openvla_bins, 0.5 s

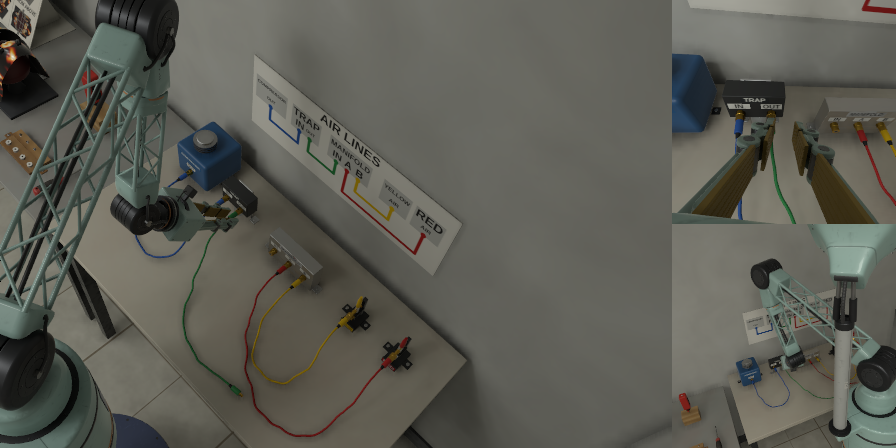R -310 -17 1757, 47 3 88, 61 72 -35, 29. Base. Camera 2455, 14 -54 -83

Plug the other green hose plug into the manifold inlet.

137 203 93 116 168 190 43 128 128 128
